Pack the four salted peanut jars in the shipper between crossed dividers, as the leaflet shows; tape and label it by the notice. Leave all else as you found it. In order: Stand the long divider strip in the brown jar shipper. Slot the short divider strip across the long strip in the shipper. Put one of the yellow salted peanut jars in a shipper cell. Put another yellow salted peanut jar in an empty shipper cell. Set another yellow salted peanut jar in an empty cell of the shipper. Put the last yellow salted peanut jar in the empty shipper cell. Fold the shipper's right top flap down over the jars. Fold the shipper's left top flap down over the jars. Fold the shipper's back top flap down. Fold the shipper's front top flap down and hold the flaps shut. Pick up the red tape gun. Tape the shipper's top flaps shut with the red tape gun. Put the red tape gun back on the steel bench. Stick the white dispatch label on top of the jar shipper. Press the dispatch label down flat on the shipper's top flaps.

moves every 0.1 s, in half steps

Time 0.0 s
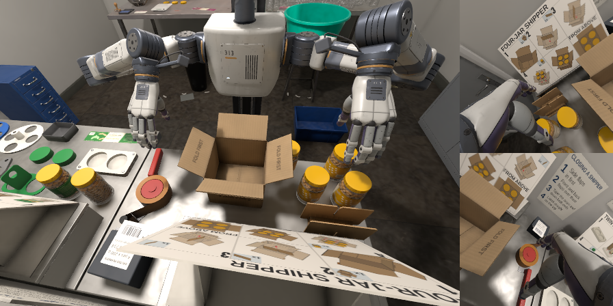C550 R443602360500600500485500401096t515488623i521606624m504606625r487607622l472604602e378585421 L562588332500600500515500599096t515512623i521394624m504394625r487393622l472396602e628582390

hold
R504500499 L504500499 B500499500
R508500499 L510500498 B500496500
R514500497 L516500497 B500492500
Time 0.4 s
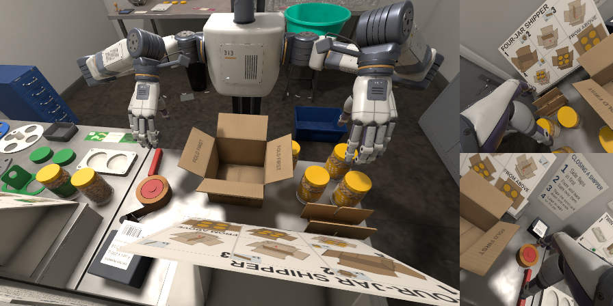C550 R443602360500600500485500401096t515488623i521606624m504606625r487607622l472604602e378585421 L562588331500600500515500599096t515512623i521394624m504394625r487393622l472396602e628582391

R520500496 L518500497 B500490500
R522500496 L520498496 B500488500
R524500496 L524500498 B500488500
R522500498 L524500498 B500489500
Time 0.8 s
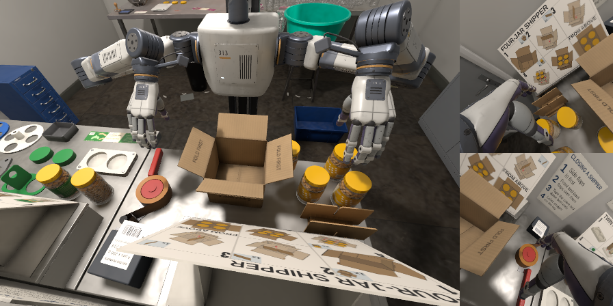C550 R443602360500600500485500401096t515488623i521606624m504606625r487607622l472604602e376585417 L561588332500600500515500599096t515512623i521394624m504394625r487393622l472396602e625582394

R518500499 L516500497 B500492500
L510500498
hold
hold
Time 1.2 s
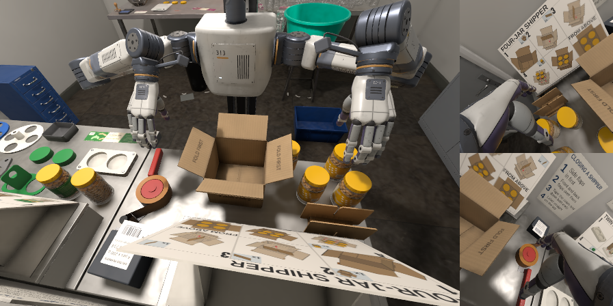C550 R443602360500600500485500401096t515488623i521606624m504606625r487607622l472604602e375584415 L561588332500600500515500599096t515512623i521394624m504394625r487393622l472396602e624583396

R502500500
hold
hold
hold
Li501500500r500508501l500501501
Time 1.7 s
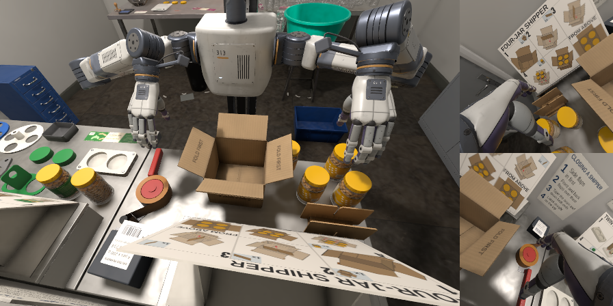C550 R443602360500600500485500401096t515488623i521606624m504606625r487607622l472604602e375584415 L562588332500600500515500599096t515512623i521394624m504394625r487393622l472396602e624583396

Li502500500m501500500r500538496l502520507
Li502500500m502500500r502562471l505552498
Lr502551451l507561471
Lr503523453l505538452
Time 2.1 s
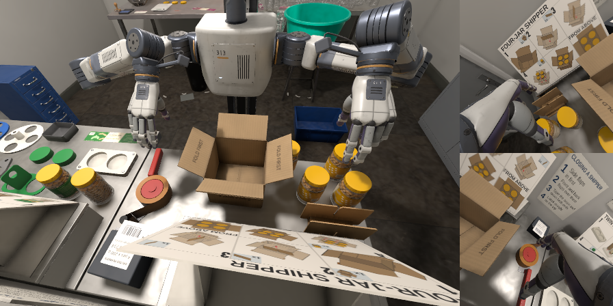C550 R443602360500600500485500401096t515488623i521606624m504606625r487607622l472604602e375584415 L562588332500600500515500599096t515512623i523395624m505394625r488449604l475438606e624583396

Ll502511465
Ll500499484
Lr500500498
Rt505503501i500503499 Lr500500499
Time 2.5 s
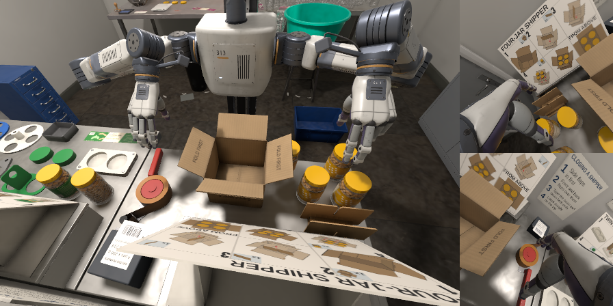C550 R443602360500600500485500401096t515488623i521606624m504606625r487607622l472604602e375584415 L562588332500600500515500599096t515512623i523394624m506394625r490460567l479461561e624583396

Rt534524502i501513494m500508499r500503499 Ll500500499
Rt556554489i503522488m500522494r499512496l498504497
Rt551579468i505531477m500535486r497524488l494507495
Rt513585454i504523481m500534481r496527484l491513489
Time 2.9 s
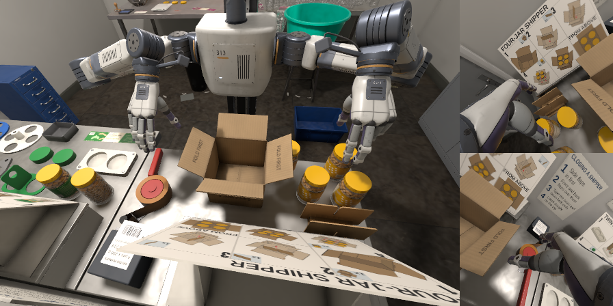C550 R443602360500600500485500401083t564525619i523623616m504623622r487616619l471605602e375584415 L562588332500600500515500599096t515512623i523394624m506394625r490460566l478461560e624583396

Rt484563463m501519487r497518487l491515486
Rt478533480m501509491r498510492l494511490
Rt487511494i501505495m500505495r499508492l497506493
Rt493504499
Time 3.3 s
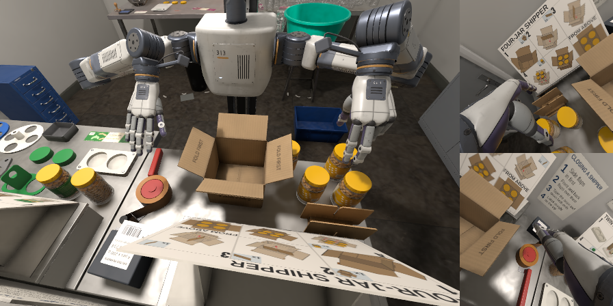C550 R443602360500600500485500401028t560602575i526638603m505651604r483640603l462619590e375584415 L562588332500600500515500599096t515512623i523394624m506394625r490460566l478461560e624583396

R504496497503504495500l499502497 L505508493t500489501i500515501m500512500
R509492494508510488500i500503496l499503497 L511522480t500488501
R515488491513518483500i500504495 L517536469t500487501i501512500m500512500
R518484489516522479500t501500500i500502497e512476486 L520540466t500488500i501511500m500512500
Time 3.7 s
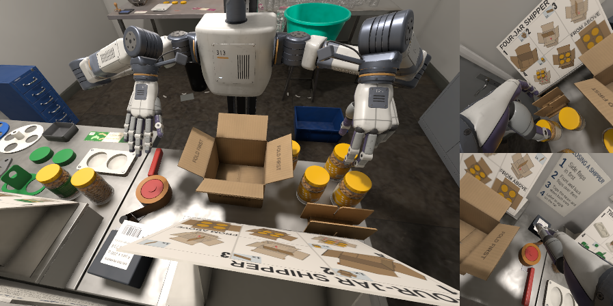C550 R445601359507600505479506402029t556604575i526642599m504654602r483645598l460623585e377584413 L563592328500600500515500599077t515500624i523410625m506406625r490460566l478461560e625584396

R520482486518524476500i500502497e514472485 L520540466t500488500i500512500m500512500
R520480488518524476500t499500500i500502497e513484483 L518538466t500489500i500512500m500512500
R520482488518524476500e517488481 L518538466t500489500i500512500m500512500
R520484486516524477500i501503496e510480490 L518540466t500490500i500512500m500512500
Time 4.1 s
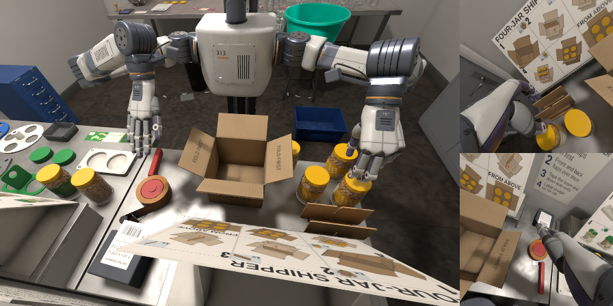C550 R450597357525596515465523409029t555604575i526642599m504654602r483645598l460623585e380580410 L567600321500600500515500599047t515485625i524425626m506422625r490460566l478461560e625587397

R520484486516526475500e507478495 L518540466t500490500i500512500m500512500
R518484489518526474500 L518538466t500490500i500506500m500510500
R518482489518524476500i500502498 L517538469t500491500i500504500m500505500
R520484488518524476500i500502497 L517538470t500496500i500501500m500503500
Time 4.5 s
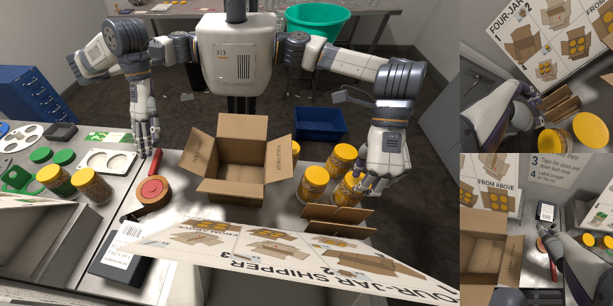C550 R454593355544587520456541420029t555604575i527643598m504654602r483645598l460623585e382577408 L571608314500600500515500599023t515473625i524436626m506435626r490460566l478461560e625590397

R521484490518524476500i500502497 L514538475i500501500
R521486490518524474500 L509536484t500495499i499503499m500504499r500500499l501500499
R521484490518524474500i500499500 L504532491t500498500i500500499m500501500
R521484490518526474500i500499501 L502528498i500499500
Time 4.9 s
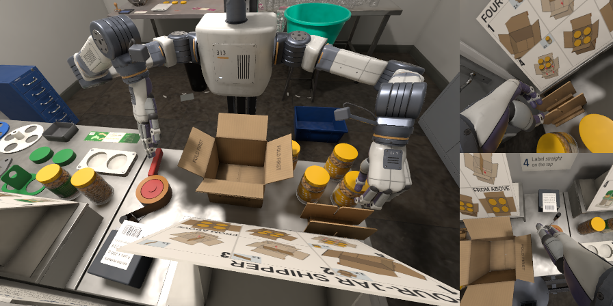C550 R460590352562575521452558435030t555604575i527644596m504654602r483645598l460623585e384578405 L573615311500600500515500599016t515469624i523438625m506438625r490460566l479461559e625592397

R521484490518526476500 L502528500
R521486490518524476500 L500528500r500500501
R521486490518524476500 L500522500
R521486490518524474500
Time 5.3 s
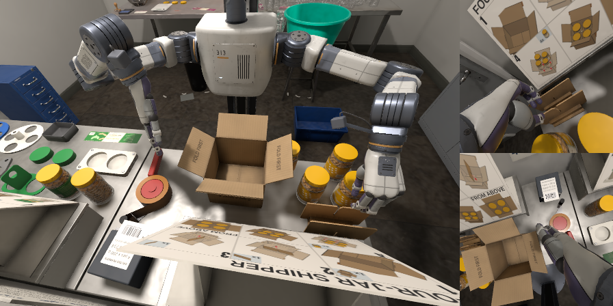C550 R465586350577561518453574452030t555604575i527643597m504654602r483645598l460623585e386579403 L573621311500600500515500599018t515470625i524436625m506437625r490460566l479461559e626594398

R521486492518524474500
R521484492518524474500
R521484492518524476500
R521486492518524476500
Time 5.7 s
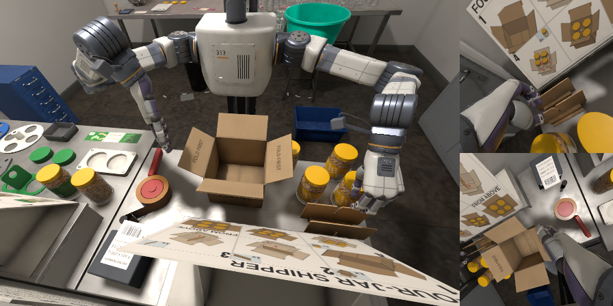C550 R469583349588546511459585468030t555604575i527643597m504654602r483645598l460623585e386581403 L573621311500600500515500599018t515470625i524436625m506437625r490460566l479461559e626594398

R523486492518524476500
R523486492518524474500
R523486492516524475500
R523486494518524476500
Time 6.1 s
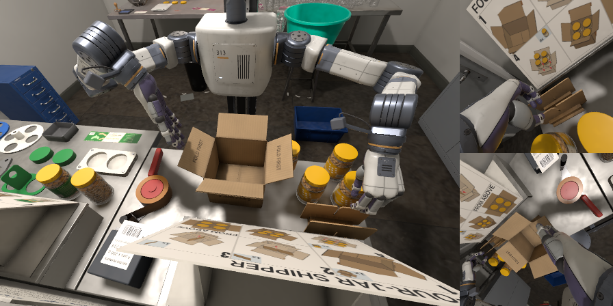C550 R474579346596528499472595488030t555604575i527643597m504654602r483645598l460623585e386583402 L573621311500600500515500599018t515470625i524436625m506437625r490460566l479461559e626594398

R521486494516524477500
R519488494514520479500
R513492496512514486500
R506496499507508493500
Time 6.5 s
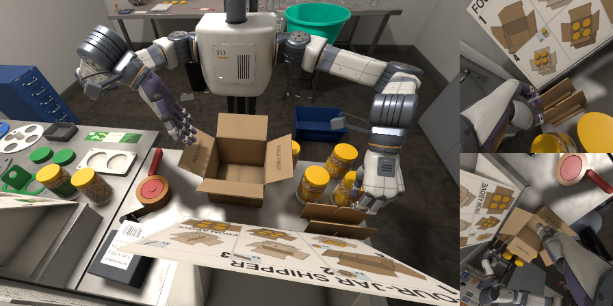C550 R478576345598515487485599501030t555604575i527643597m504654602r483645598l460623585e386585402 L573621311500600500515500599018t515470625i524436625m506437625r490460566l479461559e626594398

R502498500
hold
hold
hold
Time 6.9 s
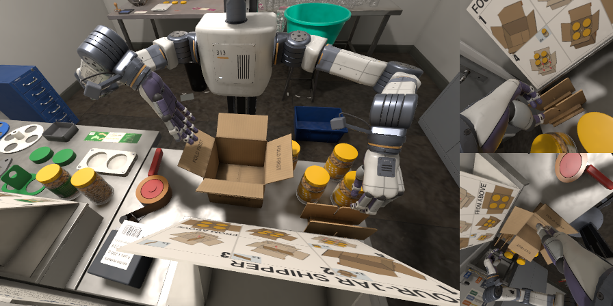C550 R478576345598514486486599502030t555604575i527643597m504654602r483645598l460623585e386585402 L573621311500600500515500599018t515470625i524436625m506437625r490460566l479461559e626594398

L500518498
L500536498
L500544500
L500540500
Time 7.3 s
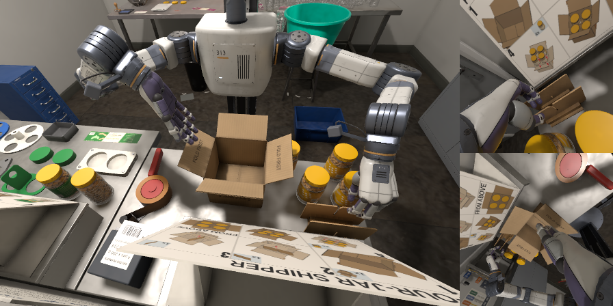C550 R478576344598514486486599502030t555604575i527643597m504654602r483645598l460623585e386585402 L573627310500600500515500599018t515470625i524436625m506437625r490460566l479461559e626595399

L498536500
L498532500
L500530500
L500526500
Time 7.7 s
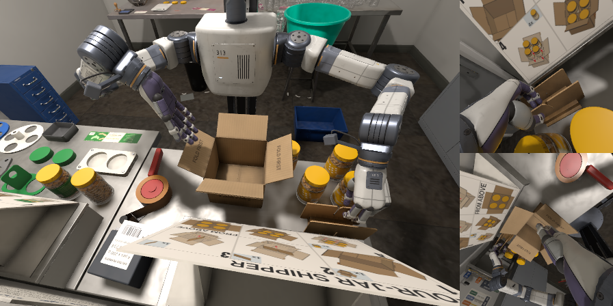C550 R478576345598514486486599502030t555604575i527643597m504654602r483645598l460623585e386585402 L573634310500600500515500599018t515470625i524436625m506437625r490460566l479461559e627597400

L500516500
hold
hold
Lt500494500i500505500m500505500
hold
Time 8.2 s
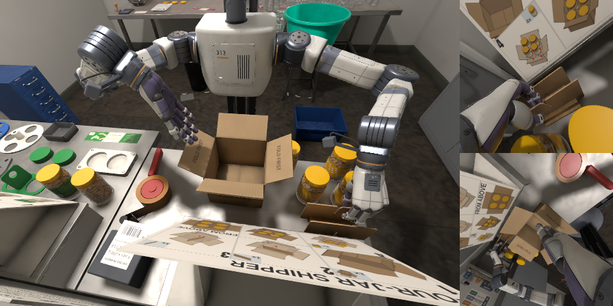C550 R478576345598514486486599502030t555604575i527643597m504654602r483645598l460623585e386585402 L573635310500600500515500599016t515469625i524438626m506438626r490460566l479461559e627598400

Lt500494500i500505500m500506500
Lt500495500i500505500m500506500
Lt500495500i500505500m500506500
Lt500495500i500506500m500505500
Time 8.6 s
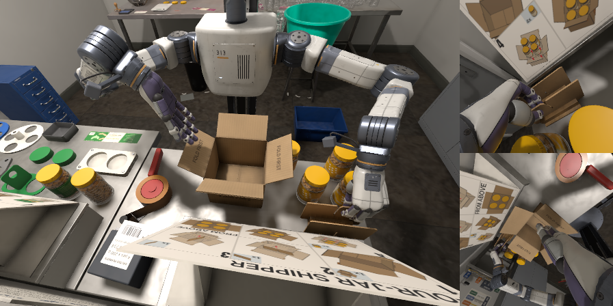C550 R478576345598514486486599502030t555604575i527643597m504654602r483645598l460623585e386585402 L573635310500600500515500599002t515462625i524444626m506446626r490460566l479461559e627598400

Lt500497499i500502500m500502499
Lt500492497i499503498m500504497r500500499
Lt501487495i498505497m500506496r500500497l500500498
Lt501484494i498506497m500507496
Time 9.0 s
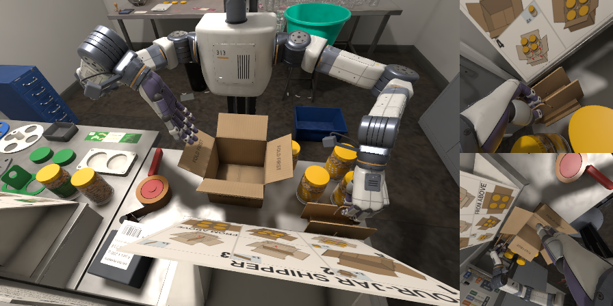C550 R478576345598514486486599502030t555604575i527643597m504654602r483645598l460623585e386585402 L573635310500600500515500599000t515460625i523446625m506447625r490460565l479461559e627598400

Lr500500497l501500497
Lm499508497r500500497
Lr500500497l501500498
Lm499508496r500500497l500500498
hold
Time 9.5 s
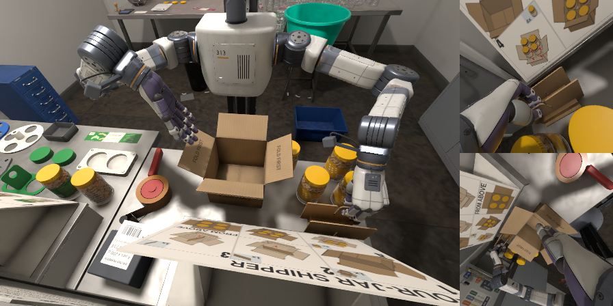C550 R478576345598514486486599502030t555604575i527643597m504654602r483645598l460623585e386585402 L573635310500600500515500599000t515460624i523446625m506447626r491460560l479461554e627598400

Lt502486495r500500497l500500498
L500490500
L500472500
L500450500r499499499l500499499e499478494
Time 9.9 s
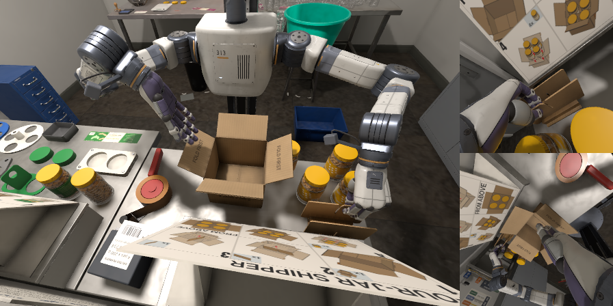C550 R479576344598514486486599502030t555604575i527643597m504654602r483645598l460623585e386585402 L573632310500600500515500599000t515460624i523446625m506447625r491460558l479461553e627597400

L500436500e496476491
L500418500
L498400500r500499499l500499499
L500386500
